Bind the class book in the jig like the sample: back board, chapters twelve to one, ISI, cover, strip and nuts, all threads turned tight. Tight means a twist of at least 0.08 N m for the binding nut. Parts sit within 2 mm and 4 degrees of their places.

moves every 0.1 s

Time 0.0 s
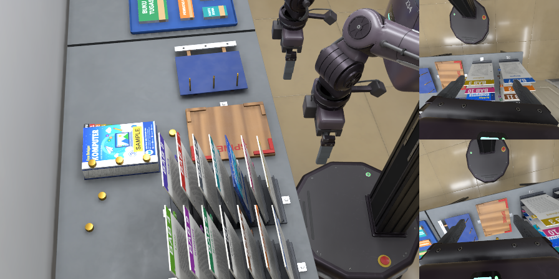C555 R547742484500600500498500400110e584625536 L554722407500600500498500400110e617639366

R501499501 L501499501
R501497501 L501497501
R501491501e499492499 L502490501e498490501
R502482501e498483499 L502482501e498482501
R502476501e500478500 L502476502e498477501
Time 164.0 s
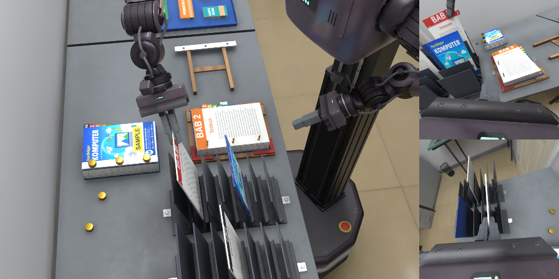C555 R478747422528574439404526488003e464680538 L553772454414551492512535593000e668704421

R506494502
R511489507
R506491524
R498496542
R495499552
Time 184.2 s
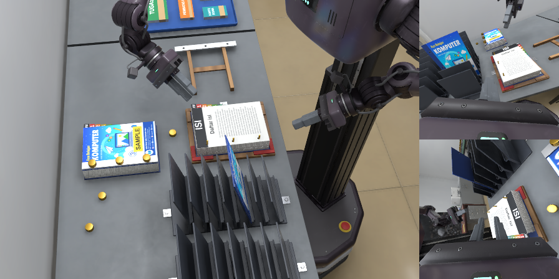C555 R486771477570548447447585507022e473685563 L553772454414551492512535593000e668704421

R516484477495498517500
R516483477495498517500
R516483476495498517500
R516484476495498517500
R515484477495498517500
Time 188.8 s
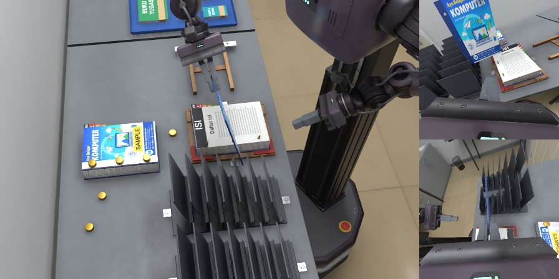C555 R501742461534572440406526477003e481675576 L553772454414551492512536593000e668704421

R487508534502497491500
R488511518504500485500
R489513508505502482500
R490513504506502482500
R491512504506502482500
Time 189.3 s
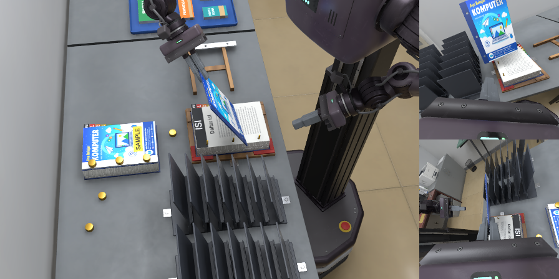C555 R494748472553564445417552480003e482675577 L553772454414551492512535593000e668704421

R492512504506503483500e488507485
R493512504505503483500e488505484
R493513504505502483500e489508482
R495517505506502483500
R498521506506502482500
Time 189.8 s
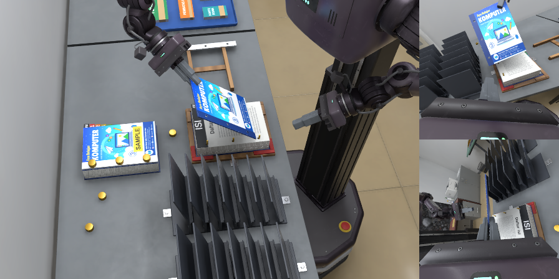C555 R489756474570548448439578490003e476680568 L553772454414551492512535593000e668704421

R500524508505502482500
R503528509505503483500
R505530509506503483500
R505531510506502483500
R504531509506502483500
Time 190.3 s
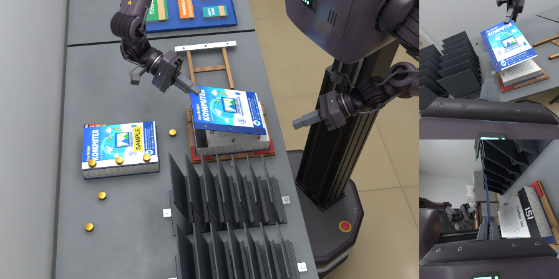C555 R490770479580529448466594500003e472691555 L553772454414551492512536593000e668704421

R504531509506502482500
R504531509505502483500
R504530508505502485500
R503526505503502490500
R502519502501501496500
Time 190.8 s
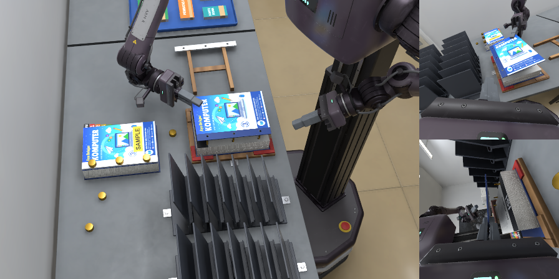C555 R491787483584508447497599510003e473707535 L553772454414551492512535593000e668704421

R501510501
R501502500500500500500
hold
hold
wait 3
R501500501500500499500
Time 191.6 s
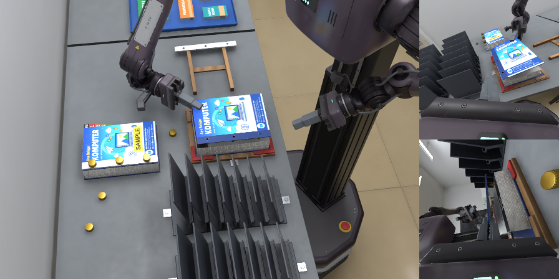C555 R491791484584507447499599511003e475709533 L553772454414551492512535593000e668704421

R501501501
R501503501
R501504500501501500500
R502502499506500501500
R501499499510500501500
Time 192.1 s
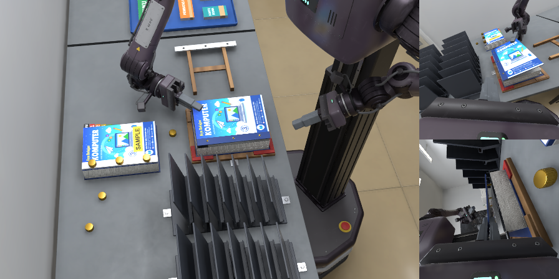C555 R492793484584509447499599515003e475710533 L553772454414551492512535593000e668704421

R500498499507500501500
R501499500
hold
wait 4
R502499500500500500533
hold
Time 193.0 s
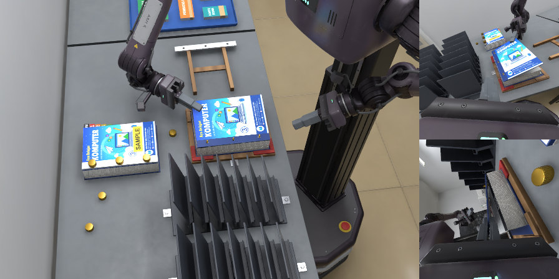C555 R491793483584513447498598521003e474708534 L553772454414551492512535593000e668704421

hold
hold
hold
hold
hold
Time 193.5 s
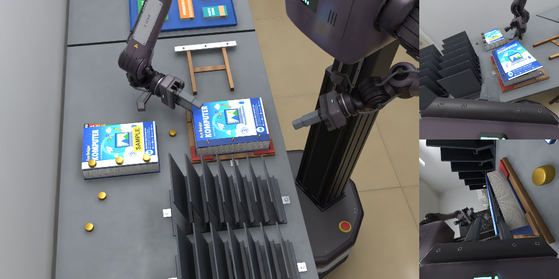C555 R492792483584513447498598521035e474708534 L553772454414551492512535593000e668704421

hold
hold
hold
R497499503
R490498507
R479495513
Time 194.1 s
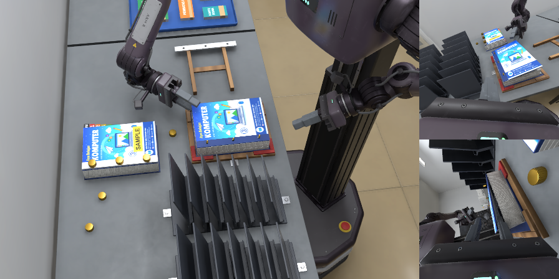C555 R488792486584513447498598521036e474708534 L553772454414551492512535593000e668704421

R468490519500500501500
R468482522500501506500
R479472519501502512500
R493475520505503514500
R504490525509505512500
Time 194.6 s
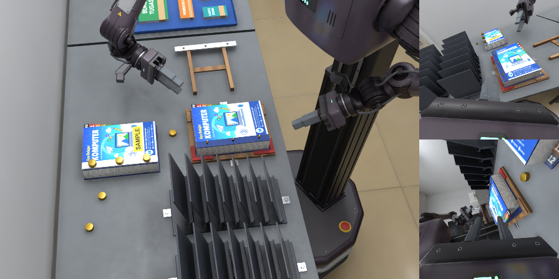C555 R477782497578530445483595527036e469694546 L553772454414551492512535593000e668704421

R509504529512506511500
R510509529514507510500
R508509529514508510500
R508509530514508510500
R508508530514508510500
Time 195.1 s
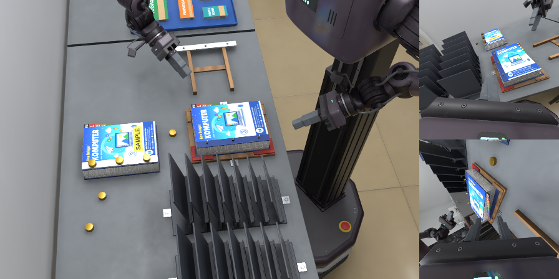C555 R481787514562558447472580553036e480684572 L553772454414551492512536593000e668704421

R508508529514508510500
R509508530514509510500
R509508531514509510500
R509508531514508510500
R508508531514507510500
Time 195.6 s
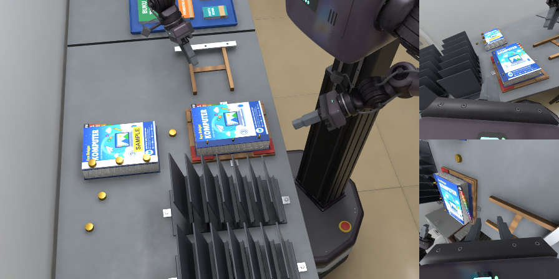C555 R486792531541581457469556577036e491674586 L553772454414551492512536593000e668704421

R508508532514508510500
R508507532514508510500
R509507532514508510500
R508507532514508510500
R508507532514508510500
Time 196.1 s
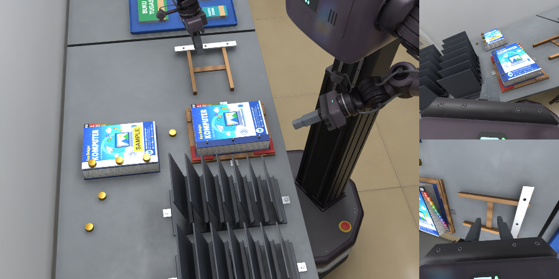C555 R490796549519595477475528593036e500665592 L553772454414551492512536593000e668704421

R508506532514508510500
R508506531514508510500
R508506531513507510500
R507508526511506508500
R504512515507504505500
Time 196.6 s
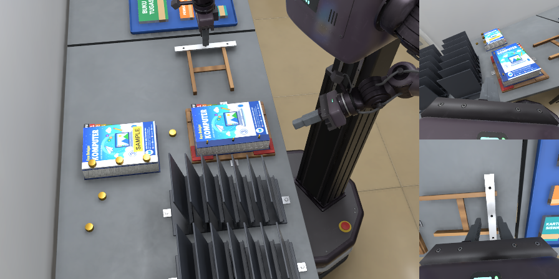C555 R494801564501600498485502599036e503661594 L553772454414551491512536593000e668704421

R502511506
R501505501
hold
hold
hold
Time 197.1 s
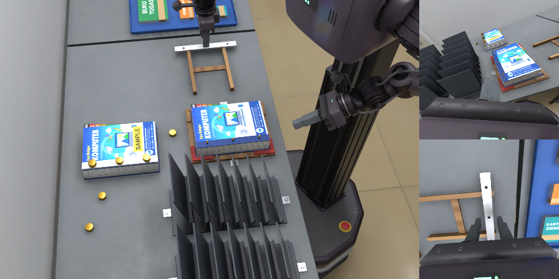C555 R494803565500600500486500599036e502663593 L553772454414551492512536593000e668704421

hold
R500500499
R500500498
hold
hold
hold
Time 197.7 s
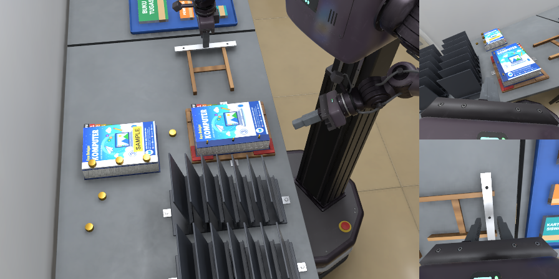C555 R494803565500600500486500599036e501663593 L553772454414551492512536593000e668704421

hold
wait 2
R502505501
R503511501
R502514500
R501512500
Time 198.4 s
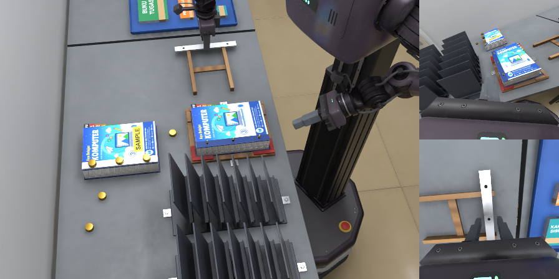C555 R494807565500600499486501599036e499666591 L553772454414551492512536593000e668704421

R501507500
hold
hold
hold
R501499499500501500464
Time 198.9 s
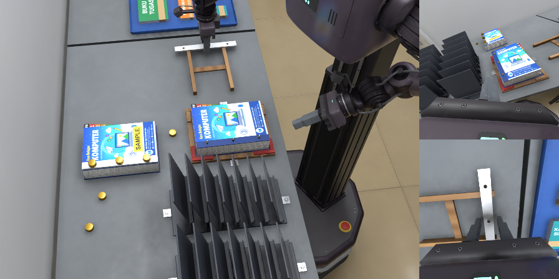C555 R494809565500600500486500599036e498668591 L553772454414551492512536593000e668704421

hold
hold
hold
hold
hold
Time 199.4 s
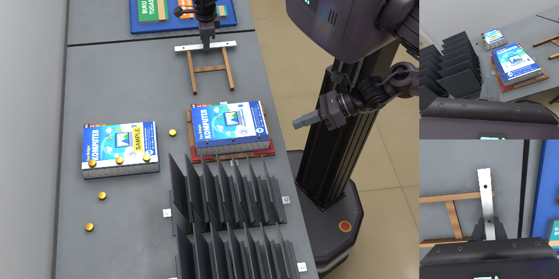C555 R494809565500600499487501599021e498668591 L553772454414551492512536593000e668704421

hold
hold
R500496500
R500489500
R501484499
R501483499
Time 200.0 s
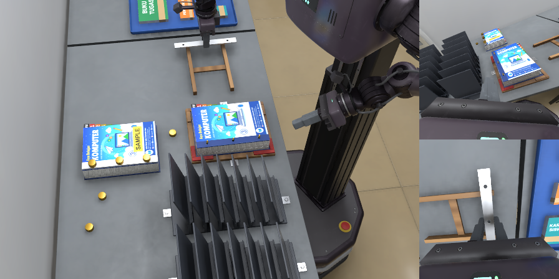C555 R494804565500600500487501599021e500665592 L553772454414551492512536593000e668704421

R501487500
hold
hold
hold
hold
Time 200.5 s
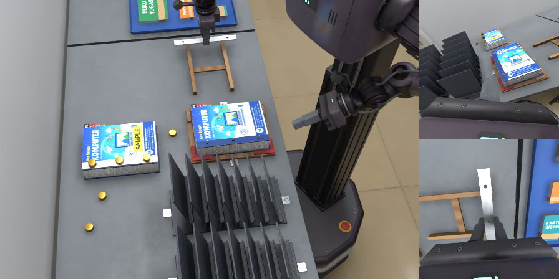C555 R494802566500600499487501599021e502662593 L553772454414551492512536593000e668704421

R502498492
R504497482
R507495468
R509494457
R510494451
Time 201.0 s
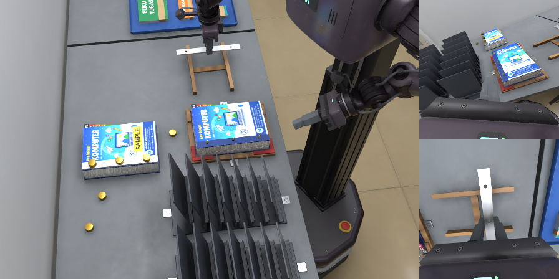C555 R497800550500600500487500599021e499665592 L553772454414551491512536593000e668704421

R511494449
R511494449
R510493449
R510493449
R511494449e472530466
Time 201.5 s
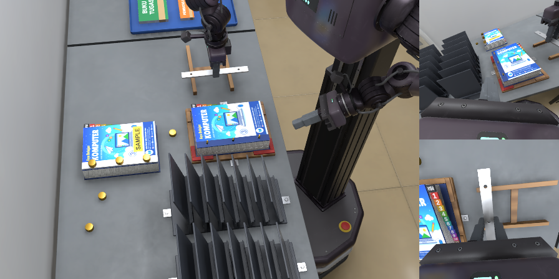C555 R502797525500600499487501599021e488679583 L553772454414551492512536593000e668704421

R511494449e471530459
R510493449e474530454
R512494449501501500500e477532450
R511494449e481530445
R511493449e485524443
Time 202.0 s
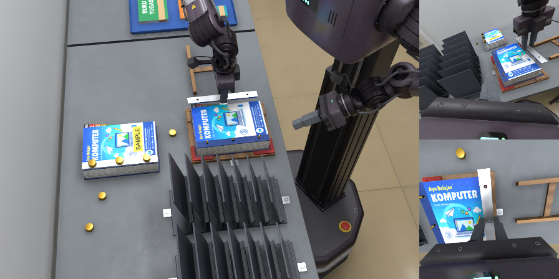C555 R508794493500600500487500599021e474696557 L553772454414551492512535593000e668704421

R511493449
R512493450
R512494450e494504438
R512495451e493490434
R510496455e497484439
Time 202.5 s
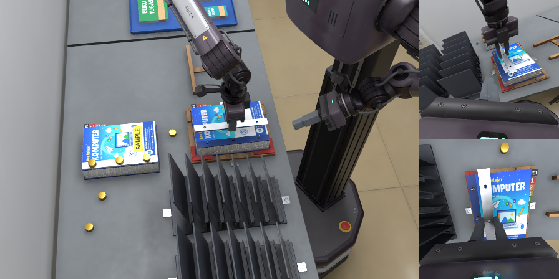C555 R513791466500600501487499599021e470700523 L553772454414551491512535593000e668704422

R506503471e501491462
R503510488e503500485
R502508498499500500500
hold
hold
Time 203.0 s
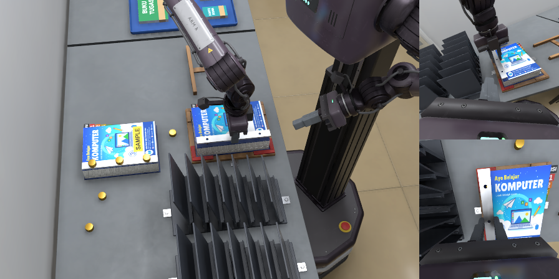C555 R514794460500600500487500599021e470699513 L553772454414551492512535593000e668704421

hold
hold
hold
R500500502
hold
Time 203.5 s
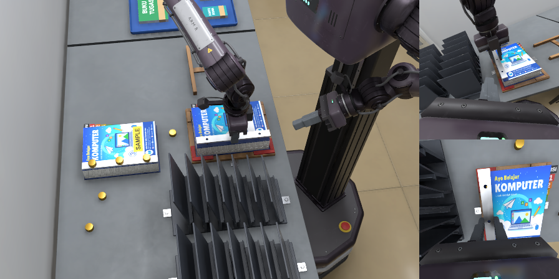C555 R514794460500600500487500599021e470699513 L553772454414551492512535593000e668704421

hold
hold
R501499501
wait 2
R501500502
R501501502500501499500
R501503502
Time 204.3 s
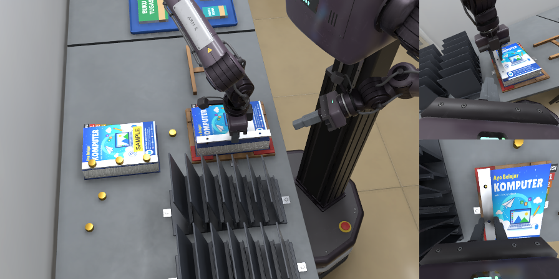C555 R515795460501600500488500599021e470699513 L553772454414551492512535593000e668704421

R500504501
R500505501
R501505501
R501505501
R501505501
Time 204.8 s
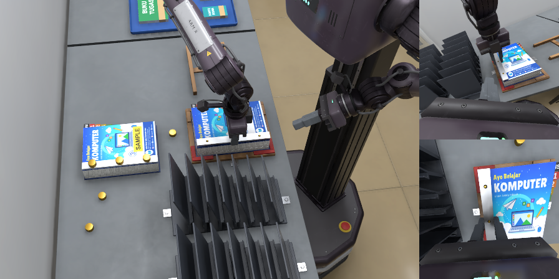C555 R515798461501600500488500599021e471700514 L553772454414551492512535593000e668704421

R500504501
R499502501
hold
R500500501
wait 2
R500500501499500500521
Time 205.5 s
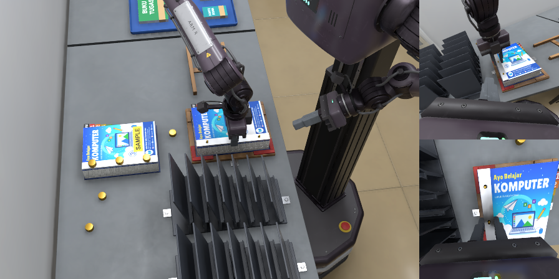C555 R514799461501600500488500599021e471701514 L553772454414551492512535593000e668704421

hold
R500499501500500500500
hold
hold
R501500501
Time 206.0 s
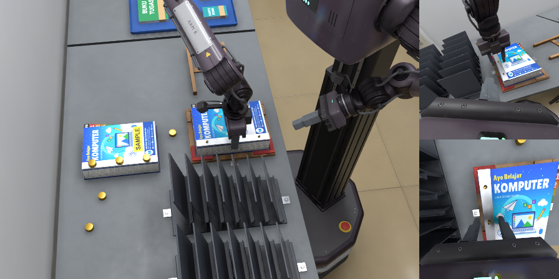C555 R514799461501600500488500599042e471701514 L553772454414551492512535593000e668704421

R501499501
R501492501
R498485502500501500500
R486483506500506500500
R474485511500512500500
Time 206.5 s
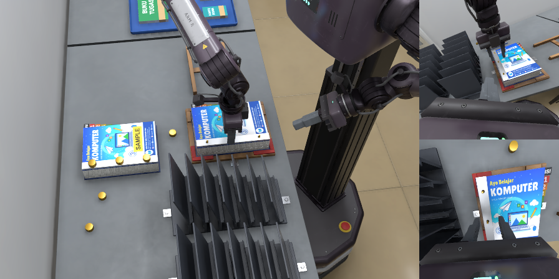C555 R510793462501600500494500600042e469698517 L553772453414551492512535593000e668704421

R466490515500516500500
R463496516500518500500
R463499517500518500500
R462499516500518501500
R462498515500518501500
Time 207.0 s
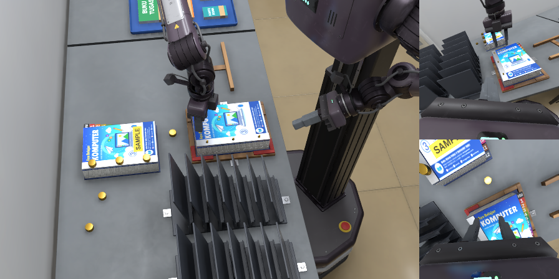C555 R489791471500600500528500596042e467693533 L553772454414551492512535593000e668704421

R463498515500518500500
R463498516500518500500e500490520
R462499516500517500500
R462499515500517500500
R463499516500518500500
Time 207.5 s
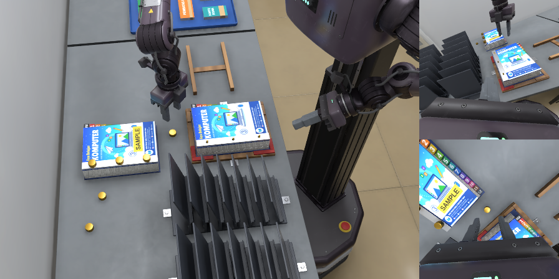C555 R468791479501600500559500581042e467688545 L553772454414551492512535593000e668704421

R463498516500518501500
R463498516500518501500
R463498515500518500500
R464498515500518500500
R463499516500517500500
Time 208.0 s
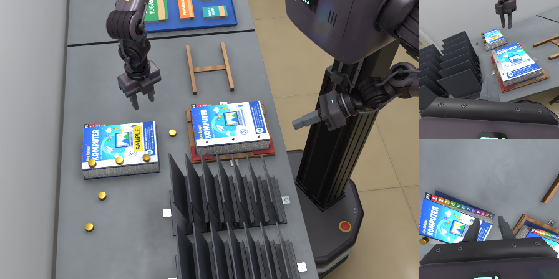C555 R447790488500600500583500556042e468687550 L553772454414551492512535593000e668704421

R463499515500517500500
R465498515501517501500
R467498513501516501500e498498494
R475498510500512500500e497497493
R485498506500508500500
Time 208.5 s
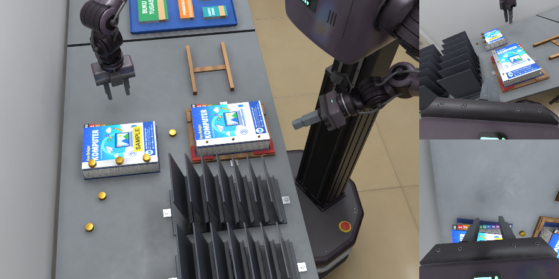C555 R430790495501600500595499531042e468686548 L553772454414551492512535593000e668704421

R494499503
R499499501500501501500
hold
R502499500
B501500501
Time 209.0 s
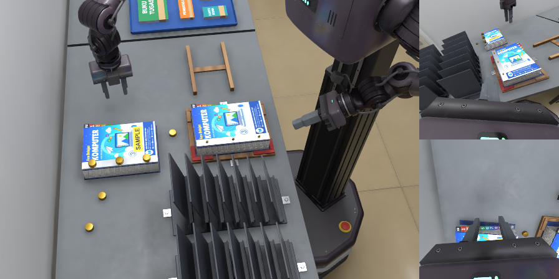C555 R429790496500600500596500529042e468686548 L553772454414551492512535593000e668704421

B504502508
B512505523
B520509539
B527512552
B532515561
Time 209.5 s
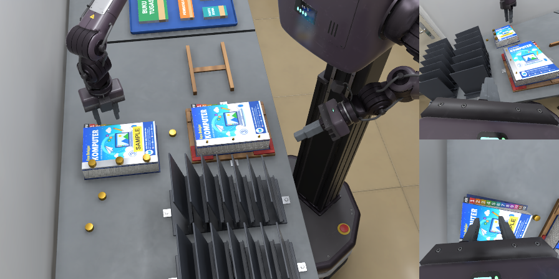C555 R425789466500600500591500541042e458686528 L553772441416551480499536593000e671704423

B535516567
B535517568
B533516565
B529514558
B523511548
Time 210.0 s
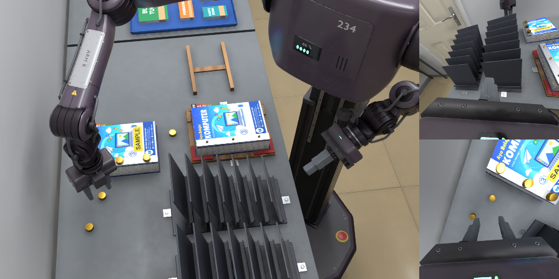C555 R427790409500600500578500562042e444686477 L558772416423551461477535591000e677704428

B517508534
B509504518
hold
hold
hold
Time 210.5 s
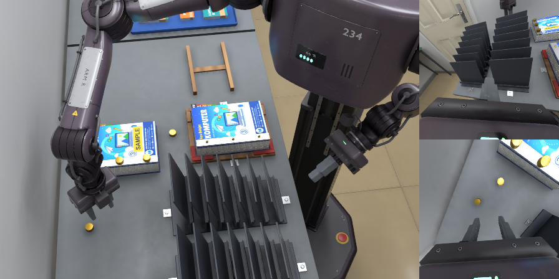C555 R429789400500600500575500566042e443686464 L560772413425551457473536589000e678704430

hold
hold
hold
hold
hold
